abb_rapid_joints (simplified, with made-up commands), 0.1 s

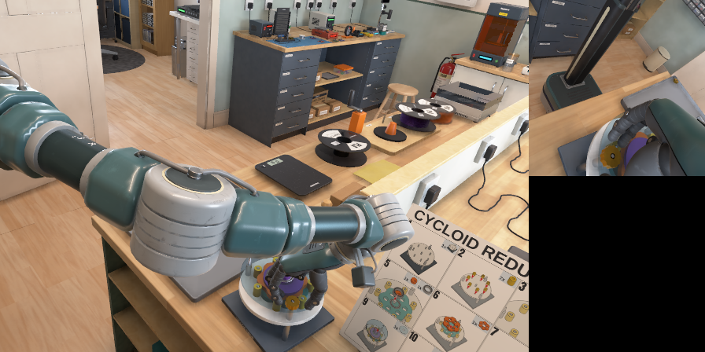R joints 76 78 -91 63 -60 101 45, 381 -514 123, 0 0 -100, -49 87 0, 37, tips 14 21 125, 24 73 125, 7 73 125, -10 40 66, -22 39 59. Torso joints 775. Base. Camera -46 -775 659, 65 56 -51, 70 -70 12
MoveAbsJ [75.7,77.6,-91.2,63.1,-60.0,101.5,44.6], v10, fine, tool0;
g_MoveTo 37.1;
Set_thumb [14.3,20.7,124.6];
Set_index [23.6,72.5,125.2];
Set_middle [6.9,73.1,124.8];
Set_ring [-9.9,40.3,65.9];
Set_little [-21.6,39.4,59.3];
Set_torso [774.9];
Set_base [0.0,0.0,0.0];

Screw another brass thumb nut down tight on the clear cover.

MoveAbsJ [78.1,77.3,-90.0,64.1,-61.9,105.3,44.3], v100, fine, tool0;
g_MoveTo 36.5;
Set_thumb [15.1,21.6,124.5];
Set_index [23.2,72.3,125.2];
Set_middle [6.9,73.0,124.8];
Set_ring [-9.9,40.4,66.2];
Set_little [-21.5,39.8,59.1];
Set_base [0.0,-0.1,0.0];
